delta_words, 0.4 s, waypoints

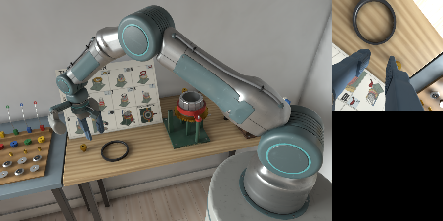R -317 649 715, 3 100 0, -75 3 -66, 36. Base. Camera 727, -2 60 80, 100 3 0

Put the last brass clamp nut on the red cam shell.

R left 48 down 25 near 20 ccw 3 tipleft 2
